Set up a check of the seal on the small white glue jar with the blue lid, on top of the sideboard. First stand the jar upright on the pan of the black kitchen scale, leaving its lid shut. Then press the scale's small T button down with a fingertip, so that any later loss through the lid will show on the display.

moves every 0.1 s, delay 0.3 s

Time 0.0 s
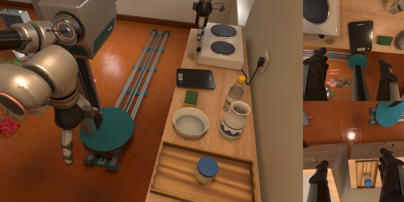C548 R453622326500600500523500597126t500425645i523574647m500574647r477574647e372564348 L563631492500600500477500403126t500576645i523426647m500426647r477426647e534592568

hold
R506502500t500506500i500494500m500494500r500494500
R516505501t500511500i500489500m500489500r500489500
R528508501500500499500t500511500i500489500m500489500r500489500
R537510501t500509499i500490499m500490499r500490499
R543512502500500499500t500507499i500496499m500496499r500496499
R546513503t500506500i500496500m500496500r500496500
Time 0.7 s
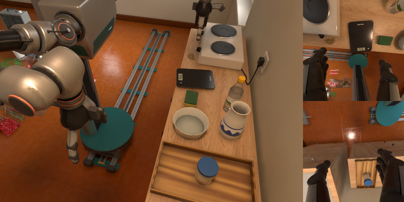C548 R459624326501600500524500597111t500434646i523563647m500563647r477563647e378566344 L563631492500600500477500403126t500576645i523426647m500426647r477426647e534592568

R547513502500500498500t500500501
R547513502t500510502i500490501m500490501r500490501
R547513502500500498500t500501499i500497500m500497500r500497500
R548513503t500502499i500501500m500501500r500501500
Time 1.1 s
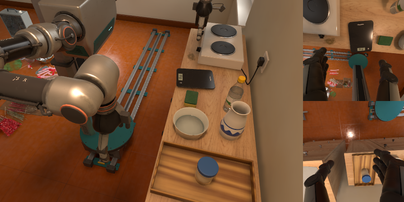C548 R479630327501600500524499597100t500440646i523558647m500558647r477557647e395572336 L563631492500600500477500403126t500576645i523426647m500426647r477426647e534592568

R549512503500500497500t500510500i500496500m500496500r500496500
R549513503t500499500i500501500m500501500r500501500
R549513502500499497500t500499499
R549513502
